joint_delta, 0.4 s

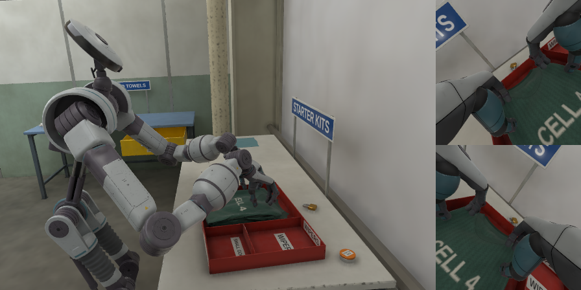R joints 55 33 -43 106 29 -77 33, 727 -106 891, 1 -1 -100, 97 24 1, 43, tips 22 26 153, 30 90 155, 6 90 154. L joints 53 28 -42 107 22 -81 37, 718 73 887, 1 0 -100, -99 17 -1, 44, tips 21 -26 153, 30 -90 155, 6 -91 154. Torso joints 509. Base. Camera 418 -1310 1539, 10 95 -29, 99 -11 -4

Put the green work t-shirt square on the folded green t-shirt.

R485495495477484531496499t500500500i500500500m500500500 L486496495476485533497501t500501500i500500500m500500500 B500500500
